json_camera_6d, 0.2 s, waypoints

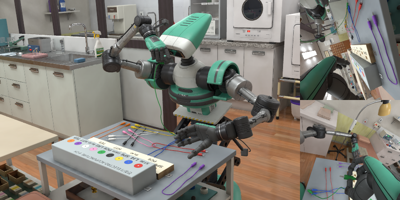R 59 -155 1553, 18 93 32, 40 22 -89, 0, tips 17 36 106, 23 56 108, 7 45 63, -10 43 56, -22 42 51. L 125 177 1256, -85 52 -8, 24 26 -93, 96, tips 15 12 123, 21 -106 124, 4 -106 125, -13 -107 122, -28 -104 102. Base. Camera 676, -5 -96 -28
{"right": {"position": [0.059, -0.155, 1.553], "rotation": [0.897, -0.289, 0.334, 0.403, 0.221, -0.888], "gripper": 0.000, "thumb": [0.017, 0.036, 0.106], "index": [0.023, 0.056, 0.108], "middle": [0.007, 0.045, 0.063], "ring": [-0.010, 0.043, 0.056], "little": [-0.022, 0.042, 0.051]}, "left": {"position": [0.125, 0.177, 1.256], "rotation": [0.462, 0.816, 0.349, 0.243, 0.261, -0.934], "gripper": 0.096, "thumb": [0.015, 0.012, 0.123], "index": [0.021, -0.106, 0.124], "middle": [0.004, -0.106, 0.125], "ring": [-0.013, -0.107, 0.122], "little": [-0.028, -0.104, 0.102]}, "base": [0.000, 0.000, 0.000]}

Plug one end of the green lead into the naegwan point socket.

{"right": {"position": [0.047, -0.098, 1.530], "rotation": [0.896, -0.092, 0.435, 0.445, 0.208, -0.871], "gripper": 0.000, "thumb": [0.019, 0.049, 0.098], "index": [0.021, 0.044, 0.101], "middle": [0.007, 0.045, 0.063], "ring": [-0.010, 0.044, 0.055], "little": [-0.021, 0.041, 0.051]}, "left": {"position": [0.126, 0.177, 1.257], "rotation": [0.462, 0.816, 0.348, 0.243, 0.261, -0.934], "gripper": 0.096, "thumb": [0.015, 0.012, 0.123], "index": [0.021, -0.106, 0.124], "middle": [0.004, -0.106, 0.125], "ring": [-0.013, -0.107, 0.122], "little": [-0.028, -0.104, 0.102]}, "base": [0.000, 0.000, 0.000]}
